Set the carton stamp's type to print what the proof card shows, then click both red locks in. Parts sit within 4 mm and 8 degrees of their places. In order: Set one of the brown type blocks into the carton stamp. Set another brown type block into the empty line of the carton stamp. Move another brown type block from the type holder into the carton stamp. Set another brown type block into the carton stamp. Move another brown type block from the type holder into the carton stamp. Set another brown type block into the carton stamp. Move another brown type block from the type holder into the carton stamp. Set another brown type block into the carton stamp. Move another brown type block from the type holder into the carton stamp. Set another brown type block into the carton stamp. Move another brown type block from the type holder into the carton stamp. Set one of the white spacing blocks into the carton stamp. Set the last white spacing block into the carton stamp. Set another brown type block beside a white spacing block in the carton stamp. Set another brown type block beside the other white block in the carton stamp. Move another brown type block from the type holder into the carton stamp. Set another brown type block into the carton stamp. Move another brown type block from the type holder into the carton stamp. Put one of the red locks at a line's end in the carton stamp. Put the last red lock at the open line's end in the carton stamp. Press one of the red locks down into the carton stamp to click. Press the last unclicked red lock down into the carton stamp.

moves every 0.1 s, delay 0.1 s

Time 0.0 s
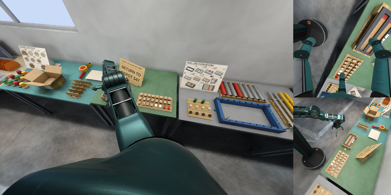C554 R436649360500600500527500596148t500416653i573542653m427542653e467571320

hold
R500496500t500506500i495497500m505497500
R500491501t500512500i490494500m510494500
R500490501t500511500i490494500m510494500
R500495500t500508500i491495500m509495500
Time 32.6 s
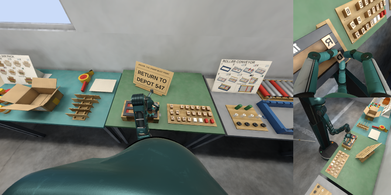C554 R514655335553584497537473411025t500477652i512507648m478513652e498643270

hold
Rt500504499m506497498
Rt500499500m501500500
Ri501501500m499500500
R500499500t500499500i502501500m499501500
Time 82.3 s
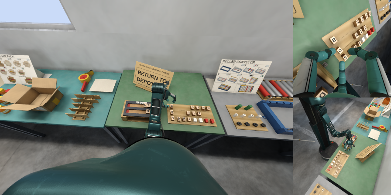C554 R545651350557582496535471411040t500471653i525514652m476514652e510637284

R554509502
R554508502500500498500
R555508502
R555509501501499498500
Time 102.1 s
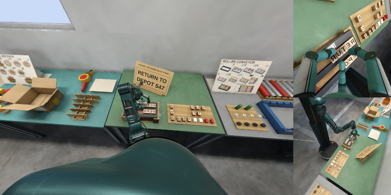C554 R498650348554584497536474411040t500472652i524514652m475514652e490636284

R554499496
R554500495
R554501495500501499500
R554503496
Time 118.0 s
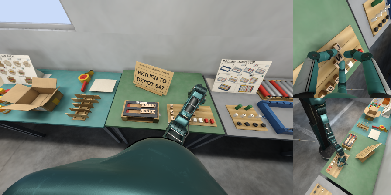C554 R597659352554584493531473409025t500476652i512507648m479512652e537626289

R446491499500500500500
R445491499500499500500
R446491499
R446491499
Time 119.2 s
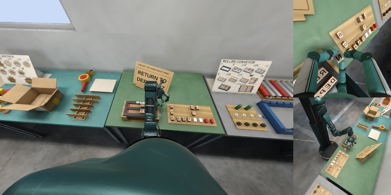C554 R529648350555583495534473410025t500476652i512507648m479512652e504636285

R445499499
R446500499500499500500
R446500499
R447500499
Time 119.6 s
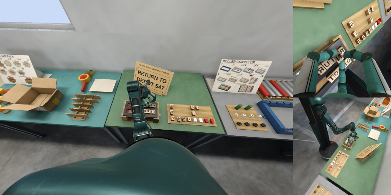C554 R505647350555584496535473410025t500476652i512507648m479512652e494635286

R449500499500499501500
R460504500
R479512500
R493513500
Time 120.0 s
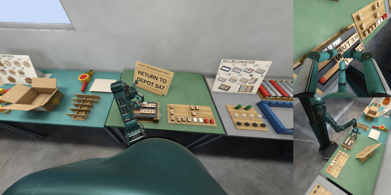C554 R487649349555584496536473411025t500476652i512507648m479512652e484633286

hold
R501502500
hold
hold
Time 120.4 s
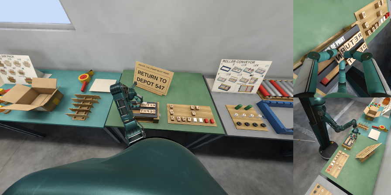C554 R486651349554584496536473411025t500476652i512507648m479512652e484634285

hold
R501501500
R502503500500499501500
R503505500
R502505500
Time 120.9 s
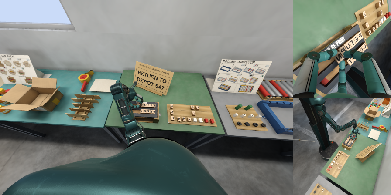C554 R486652349554584497536473411025t500476652i512507648m479512652e484634285

R501505500
R501505500
R502505500
R502503500
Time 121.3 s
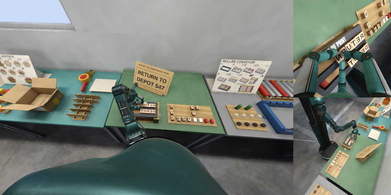C554 R487654349554584497537473411025t500476652i512507648m479512652e485635284

R502501499
hold
R501500500
hold
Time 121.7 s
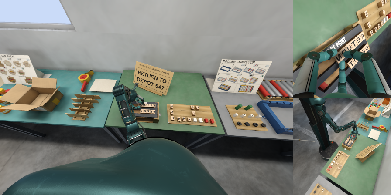C554 R488655349554584497537473411025t500476652i512507648m479512652e486636283

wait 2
Rt500505498m505497498
Rt500499500m501500500
Ri501501500m499500500
Rt500498500i502501500m499501500
Rt500498500i503502501m498501500
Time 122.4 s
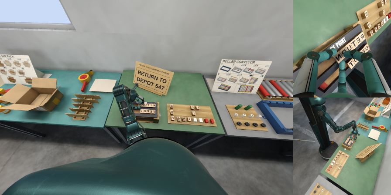C554 R488655349554584497537473411027t500474652i512507648m478513652e486636283

Rt500498500
Ri502501500
Ri505503502
Ri507504503
R500499500i507504503m499500500
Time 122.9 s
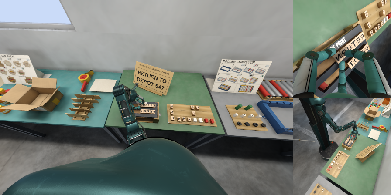C554 R488655349554584497537473411033t500472653i516509649m476514652e486636283

R501494500t500499500i506503502
R501485499
R512483497
R530487494
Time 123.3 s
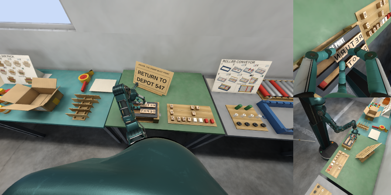C554 R488652349554584497537473411039t500471653i523513652m476514652e485635284

R547494491
R554498490
R556499489
R556499489499501499500
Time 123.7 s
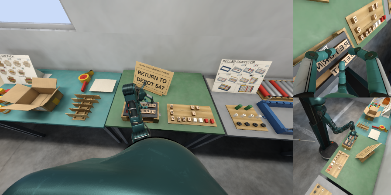C554 R505649346553585497537474411040t500471653i524514652m476514652e493637282

R555501489
R554503489
R554506489
R555508489
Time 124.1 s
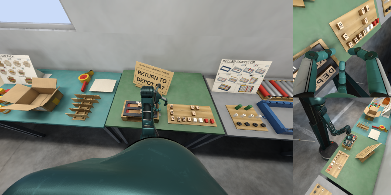C554 R528649341554584496536473411040t500471653i524514652m476514652e503640278

R555510489
R554511490
R553512490
R554512489
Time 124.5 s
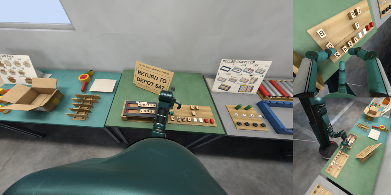C554 R552653337554584496536473411040t500471653i524514652m475514652e512641274

R554512489
R554512490
R554512489
R554511489
